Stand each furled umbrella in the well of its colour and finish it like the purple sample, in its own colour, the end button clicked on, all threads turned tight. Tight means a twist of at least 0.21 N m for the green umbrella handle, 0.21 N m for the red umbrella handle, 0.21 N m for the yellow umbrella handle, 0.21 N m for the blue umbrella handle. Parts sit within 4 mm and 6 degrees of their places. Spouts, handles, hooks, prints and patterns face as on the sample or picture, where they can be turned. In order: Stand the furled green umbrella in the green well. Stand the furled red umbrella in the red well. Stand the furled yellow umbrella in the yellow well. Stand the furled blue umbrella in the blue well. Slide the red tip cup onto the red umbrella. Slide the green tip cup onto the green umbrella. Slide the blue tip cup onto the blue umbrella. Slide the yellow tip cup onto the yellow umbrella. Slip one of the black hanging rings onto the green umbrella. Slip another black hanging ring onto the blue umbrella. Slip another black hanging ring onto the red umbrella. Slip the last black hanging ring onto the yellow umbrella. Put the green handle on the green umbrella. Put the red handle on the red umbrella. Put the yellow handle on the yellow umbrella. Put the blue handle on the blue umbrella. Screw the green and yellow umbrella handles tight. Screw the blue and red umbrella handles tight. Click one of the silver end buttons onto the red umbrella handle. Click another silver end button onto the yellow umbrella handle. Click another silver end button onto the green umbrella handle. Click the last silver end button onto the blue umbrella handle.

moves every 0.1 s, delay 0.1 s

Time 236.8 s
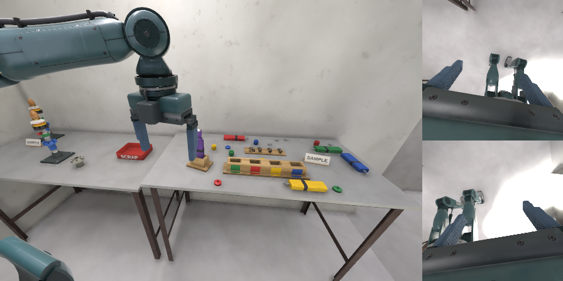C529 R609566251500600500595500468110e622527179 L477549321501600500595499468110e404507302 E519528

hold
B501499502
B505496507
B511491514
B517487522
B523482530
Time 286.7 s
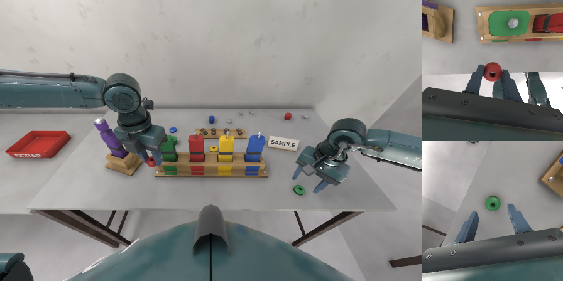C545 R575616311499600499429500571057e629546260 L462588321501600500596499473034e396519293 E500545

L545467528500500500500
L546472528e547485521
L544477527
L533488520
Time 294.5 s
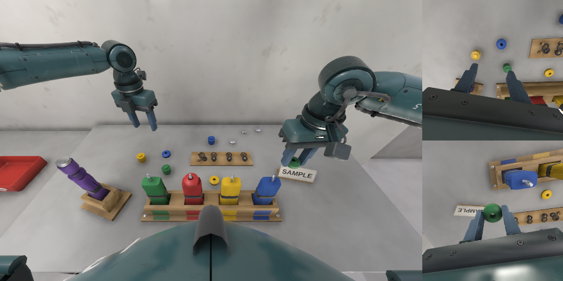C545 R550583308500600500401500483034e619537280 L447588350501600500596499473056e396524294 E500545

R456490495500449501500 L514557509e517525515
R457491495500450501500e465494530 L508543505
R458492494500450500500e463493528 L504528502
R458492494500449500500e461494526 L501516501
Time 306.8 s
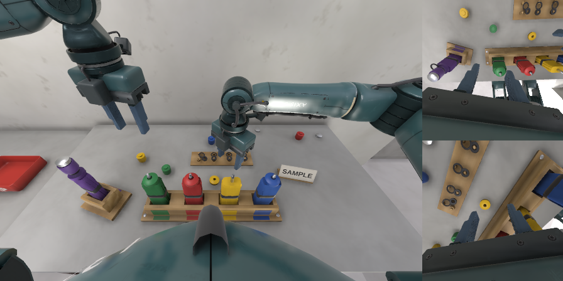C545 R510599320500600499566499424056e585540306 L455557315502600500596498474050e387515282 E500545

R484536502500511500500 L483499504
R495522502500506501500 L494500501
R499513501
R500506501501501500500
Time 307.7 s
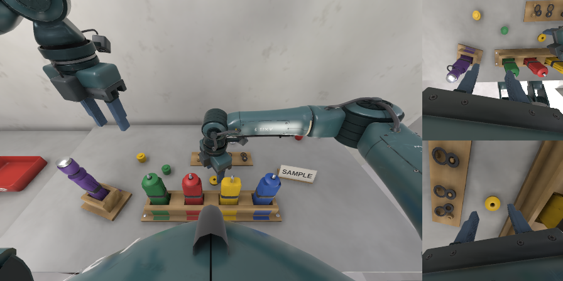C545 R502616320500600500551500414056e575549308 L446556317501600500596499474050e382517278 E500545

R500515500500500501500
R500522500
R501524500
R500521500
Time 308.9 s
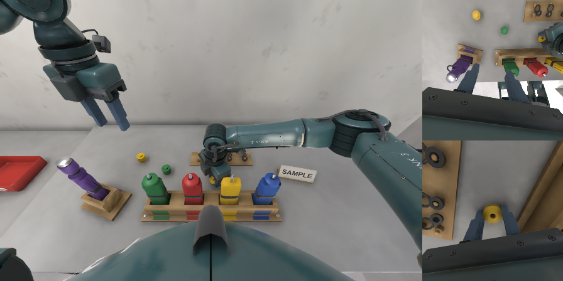C545 R502627320499600499551500414034e575555308 L446556317501600500596499474050e382517278 E500545

R500484500500498500500
R500469500500490500500
R501457499500481500500
R501445496500472500500
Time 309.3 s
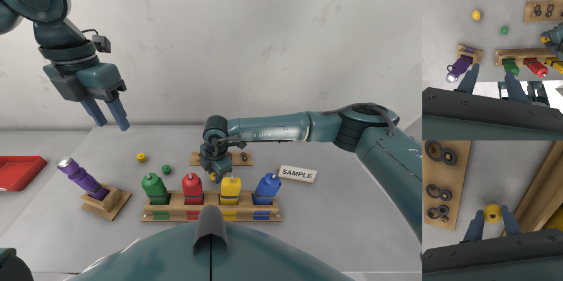C545 R502618320499600500559501419034e576552308 L446556317501600500596499474050e382517278 E500545

R503439493500466500500
R505437489500462500500e508463498
R506441485499461499500
R508442479499459499500
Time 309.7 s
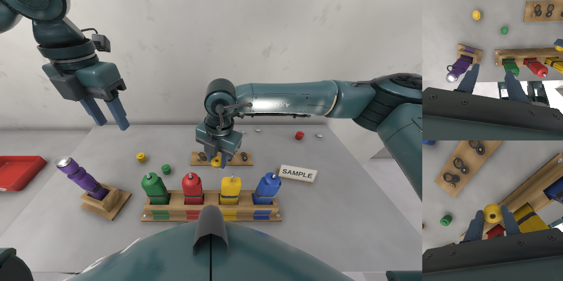C545 R504589316499600500593501463034e579533308 L445555317501600500596499474050e382517278 E500545

R511446473499460500500
R515459465500465500500 L500500500
R517472461500470500500
R514491468499479499500
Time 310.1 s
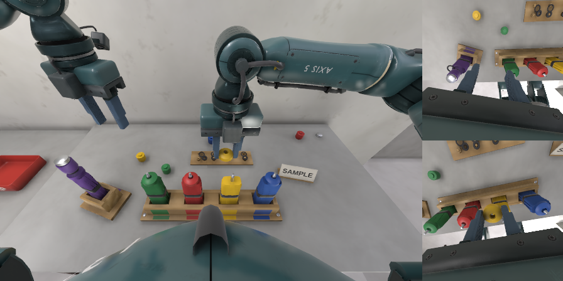C545 R509573305499600500600501508034e583527305 L445555317501600500596499474050e382517278 E500545

R509505479499487499500
R504512490499494500500
R501511497500497500500
R500507499
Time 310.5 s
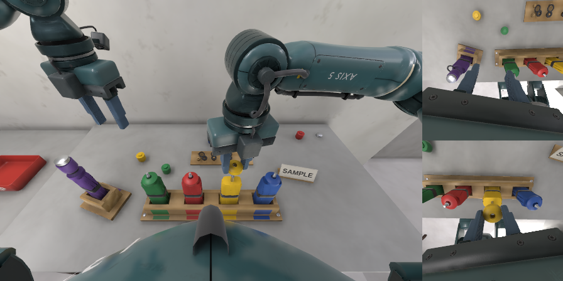C545 R512574297499600499597501525034e587527304 L445555317501600500596499474050e382517278 E500545

hold
hold
hold
R500502501
R499504501
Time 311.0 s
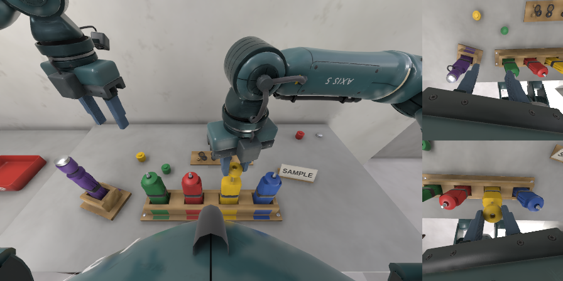C545 R512575297499600499597501526034e587528304 L445555317501600500596499474050e382517278 E500545

R500507501
R500508501
R500510500
R500512500
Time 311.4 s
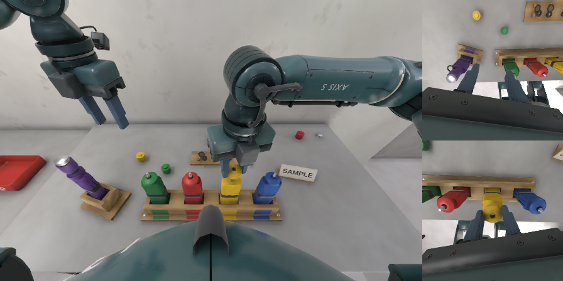C545 R512578297499600499597501526034e587530305 L445555317501600500596499474050e382517278 E500545

R500513500
R500513500
R500511500
R500509500
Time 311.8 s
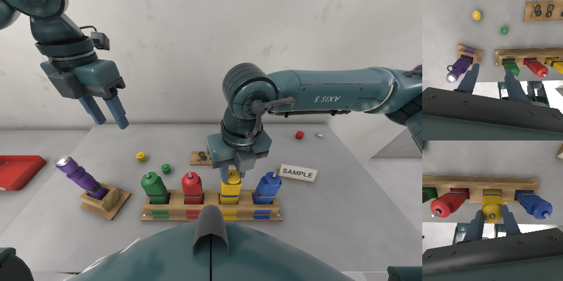C545 R512584297499600499597501526034e587533305 L445555317501600500596499474050e382517278 E500545

R500507500
R500505500
hold
hold
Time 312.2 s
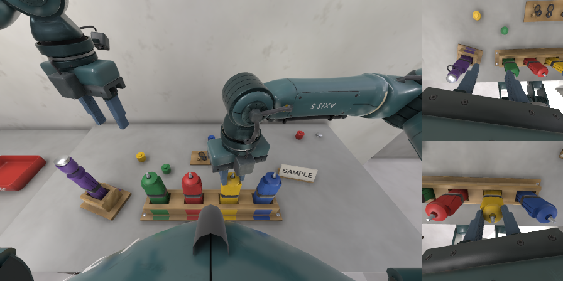C545 R512586297499600499597501526034e587534305 L445555317501600500596499474050e382517278 E500545

hold
R500500500500500500517 L502501501500500500483
L505502503
L514507507500499500500
R500499500 L524512511500498500500
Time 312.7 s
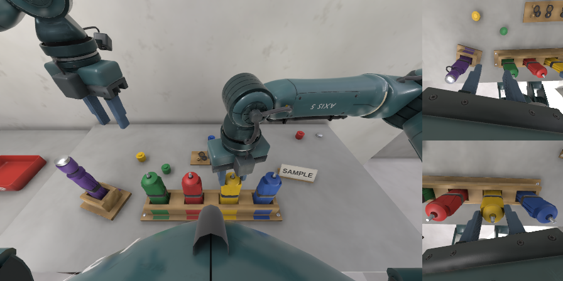C545 R512586297499600499597501526048e587534305 L447556318501600500597499474037e383517279 E500545

R500493500 L536520517500497500500
R501485501 L545525522501496500500
R504471500 L550530524500495500500e540500535
R511460500 L550531523500494500500
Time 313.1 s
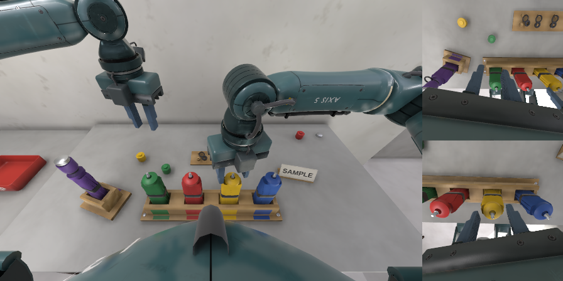C545 R512582297500600499597501526051e587533305 L463565325501600500598499479033e393517289 E500545

R527455498 L548533523501493500500
R544458498 L547536523501493499500
R556466497e552487464 L546538522501494499500
R559474497e552487456 L544540521500494500500
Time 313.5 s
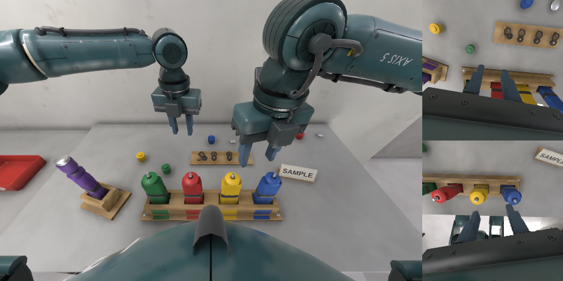C545 R525564297499600500597501526051e596525299 L483579334501600500599499488033e411520302 E500545

R552482496e546493457 L540544519500494500500
R543488497 L537548518501494500500
R526494499 L529551515501495499500
R513497500 L523551512501495499500e530527507
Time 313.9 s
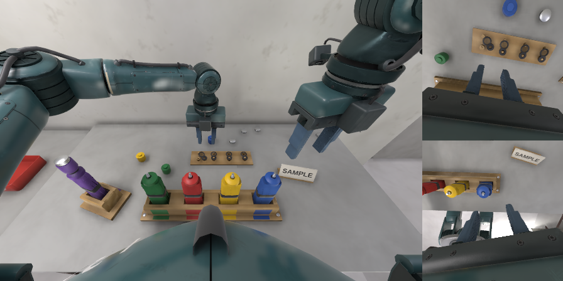C545 R545557296499600500597501526051e615523282 L499597341500600500600500496033e429529310 E500545

L513541507
R501500500500500500500 L506527504501498500500
L501515501
L500508500
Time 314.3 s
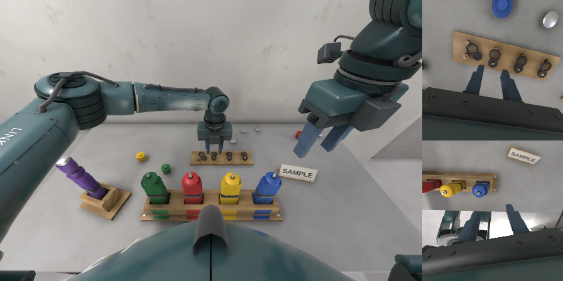C545 R547557296499600500597501526051e617524279 L504613344501600500600499500033e438539312 E500545

L500503500
hold
hold
hold
L499504501
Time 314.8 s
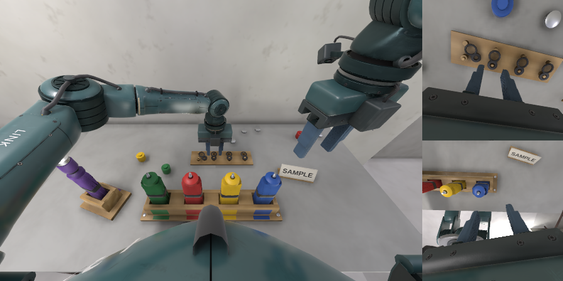C545 R547557296499600500597501526051e617524280 L504614344501600501600499500033e438539312 E500545

L498510501499500500500
L499515501
L500517500
L500514500
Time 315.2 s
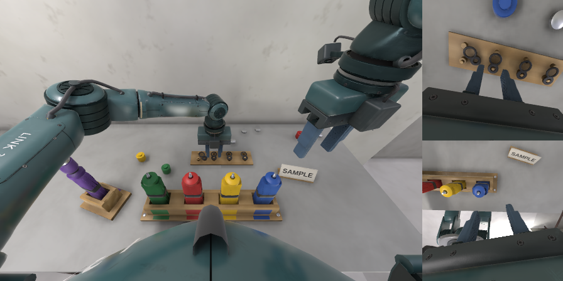C545 R547557296499600500597501526051e617524280 L504618344501600500600499500033e438542312 E500545

L500509500500500500467
L500504500
L500502500
hold
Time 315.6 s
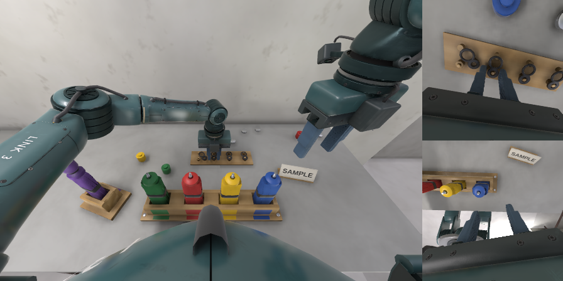C545 R547557296499600500597501526051e617524280 L504621344501600500600499500021e439544312 E500545

hold
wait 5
R500500501500500500487
R499501502
R498503505 L500499500
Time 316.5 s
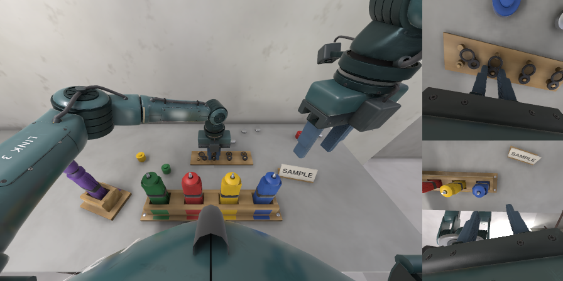C545 R547557296499600500597501526048e617524280 L504621344501600500600499500020e439544312 E500545

R495510516500501500500 L500494500500501500500
R492517528 L499486500500503500500
R488526539500502500500 L497473497500510500500e491483500
R486532546500503500500 L494463493500519499500e486475499
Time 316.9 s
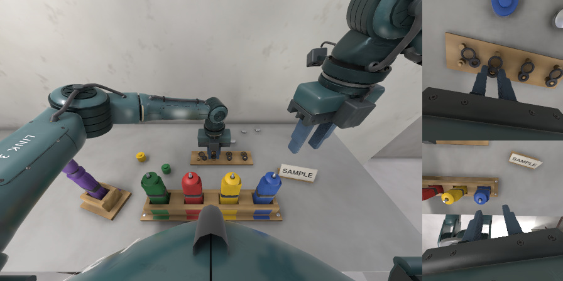C545 R545561302499600500597501525038e615526283 L504619344501600500600499498020e438543312 E500545

R486538548500504500500 L487456486500528500500
R486541548500505500500 L481455479499534500500
R487542545501505500500 L477458474499537500500
R487545543501505500500e479516518 L475462471500540500500
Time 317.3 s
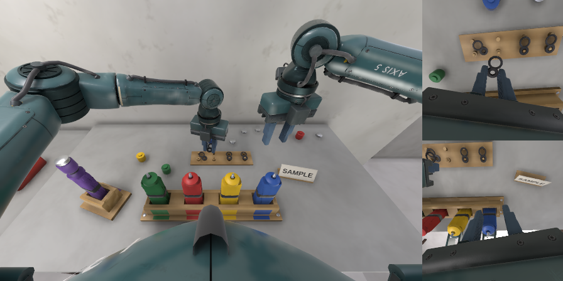C545 R539576321500600498598501520038e607532292 L499602339501600500593499463020e429533310 E500545

R488549538501504500500 L473466469500541500500
R490552535501504500500 L472468467500542500500
R492553528501504501500 L471472466499542501500e465486483
R494553521501503501500 L470474465499542501500
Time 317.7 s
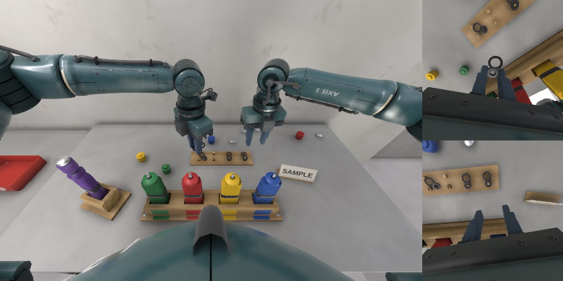C545 R534595337500600499599500514038e599540299 L488587326502600501558500418020e414526305 E500545

R496542512501502500500 L469475464499541501500
R498529506 L467477463499540500500
R499515502501501500500 L465480461500537500500
R500508500 L466484462500532500500
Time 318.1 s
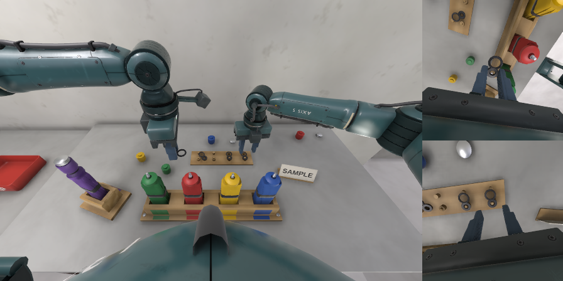C545 R533614343500600499599501511038e594549301 L473576310501600500496500400020e396522294 E500545

R500503500 L474492470499523501500
L484499481499514501500e485500486
L493504492499507501500
L498505497
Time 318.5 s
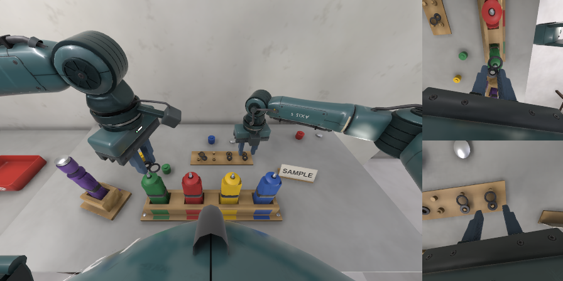C545 R533615343499600500599501510038e594549301 L464573299501600500468501405020e389522288 E500545

hold
hold
hold
hold
L500502500
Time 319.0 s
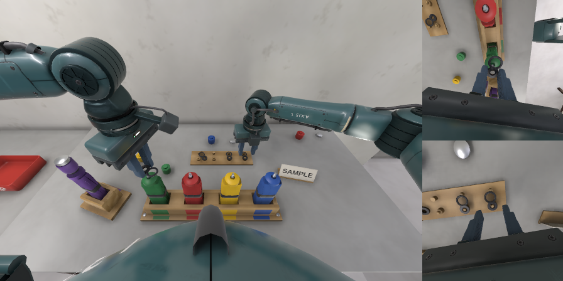C545 R532615343499600500599501510038e594549301 L463574298500600500466500406020e388523288 E500545

L501505500500498499500
L501506500
L500506500
L500505500
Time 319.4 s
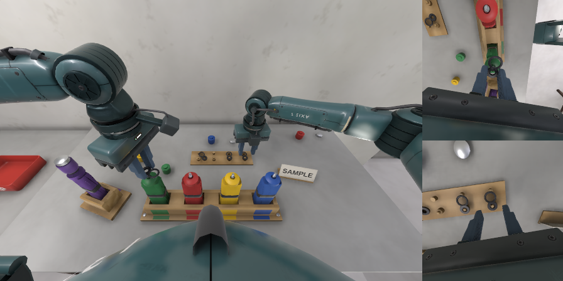C545 R533615343499600500599501510038e594549301 L463576298501600500467500405020e388524288 E500545

L500505500
L500505500
L500506500
L500506500
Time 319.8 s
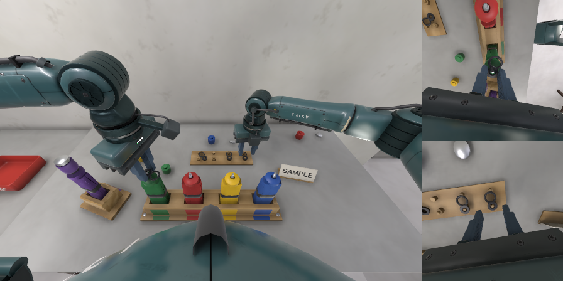C545 R532615343499600500599501510038e594549301 L463578298501600500468500405020e388525288 E500545

L500505500
L500505500
L500505500
L500505500
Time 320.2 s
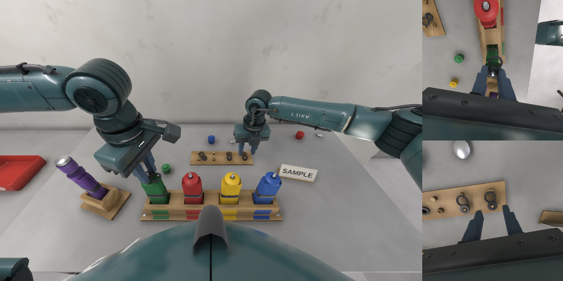C545 R532615343499600500599501510038e594549301 L463580298501600500468500405020e388526288 E500545

L500504500
hold
L500502500
hold
L500500500
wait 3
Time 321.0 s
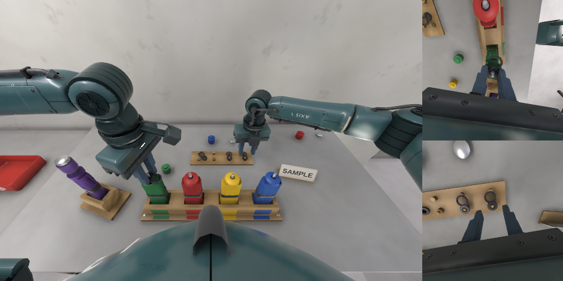C545 R532615343499600500599501510038e594549301 L463581298501600500468500405020e388526288 E500545

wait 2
R500504500 L500500500500500500518
R500510500
R500515500
R500517500500499500500 L500499500
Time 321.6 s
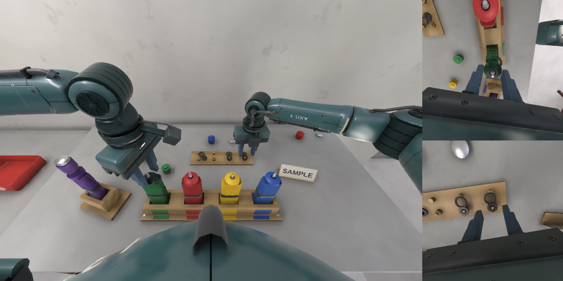C545 R532618343499600500599501510038e594550301 L463581298501600500468500405038e388526288 E500545

R500514500 L500493500
R500510500500500500462 L500484500
L500469500
L500456500
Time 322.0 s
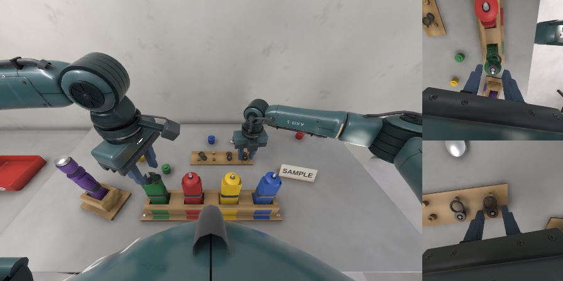C545 R532623343499600500599501511029e593553301 L463577298501600500468500405038e388525288 E500545

L500452500
L500458499500500501500
L500470500e504483497
L500482500
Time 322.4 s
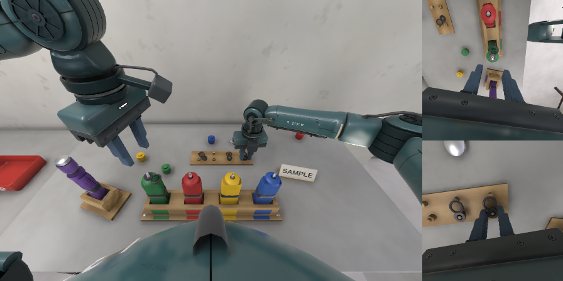C545 R532623343499600500599501511020e593553301 L463558298501600500468500405038e389518287 E500545

L500493500
R500499500
R500494500500501500500
R500485500500504500500 L500500500
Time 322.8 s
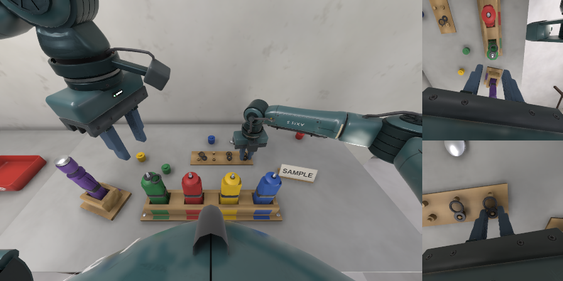C545 R532622343499600500599501511020e593553301 L463555298500600500468500405038e390515286 E500545

R500472496500513500500
R501461492500524500500
R502454484500536500500
R502453476500543500500
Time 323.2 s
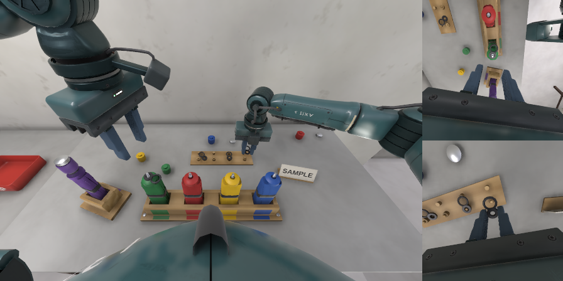C545 R533610341499600500599501486020e596549300 L463555298500600500468500405038e390515286 E500545

R502456470500547500500
R502461468499548500500
R503464465499550500500
R503466462499550500500e513483490
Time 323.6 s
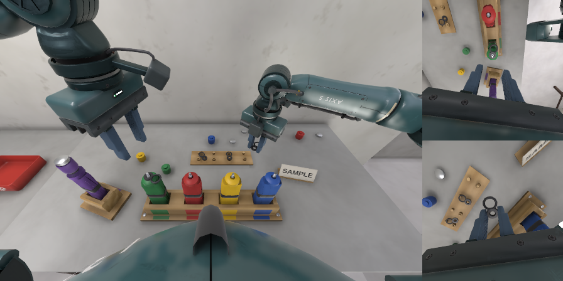C545 R534592329499600500569501427020e602542297 L463555298500600500468500405038e390515286 E500545

R503469460499549500500e513480489
R503470457499549500500e512482489
R503473454499546500500e511485489
R504476454500541500500e511484488
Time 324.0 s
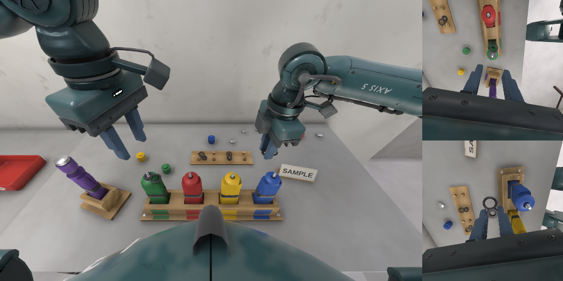C545 R535579312499600500506500400020e607534292 L463555298500600500468500405038e390515286 E500545

R503486462500531500500
R502496475499519500500
R500503488498509500500
R499505496499504500500
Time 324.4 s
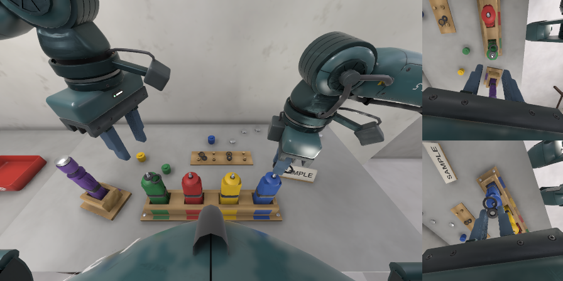C545 R537574298499600500468500405020e611530288 L463555298500600500468500405038e390515286 E500545

R499504499
hold
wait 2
R501503500
R502505501
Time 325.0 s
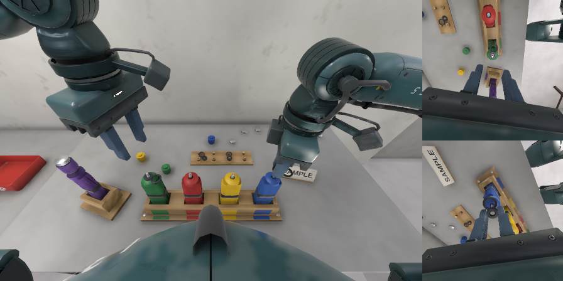C545 R536575297499600499466499406020e611530289 L463555298500600500468500405038e390515286 E500545

R501506501
R500505500
R500505499
R500506500
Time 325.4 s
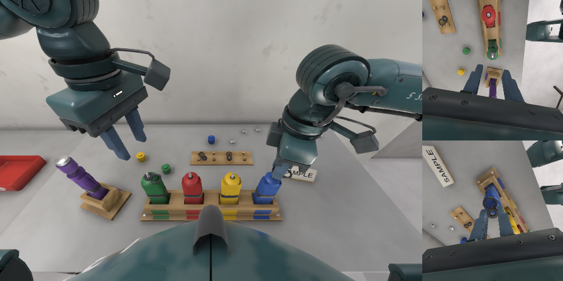C545 R537577298499600499466499406020e611531288 L463555298500600500468500405038e390515286 E500545

R500506500
R500506500
R500505500
R500505500
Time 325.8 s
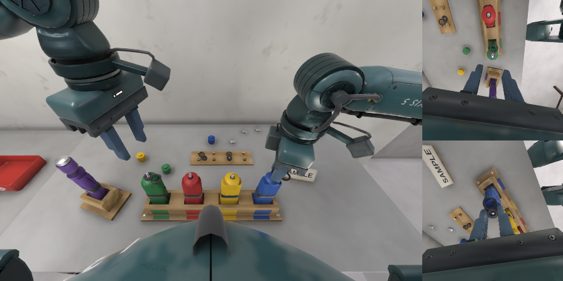C545 R537580297499600499466499406020e611533288 L463555298500600500468500405038e390515286 E500545

R500506500
R500506500
R500505500
R500503500
